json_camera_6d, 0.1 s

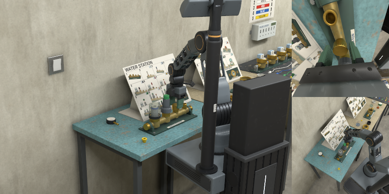R 156 37 2190, 0 94 35, 67 26 -70, 48. Camera 885, 0 -94 -35
{"arm": {"position": [0.156, 0.037, 2.190], "rotation": [0.743, -0.230, 0.628, 0.669, 0.258, -0.697], "gripper": 0.048}}

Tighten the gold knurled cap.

{"arm": {"position": [0.156, 0.037, 2.190], "rotation": [0.393, -0.317, 0.863, 0.920, 0.137, -0.368], "gripper": 0.048}}
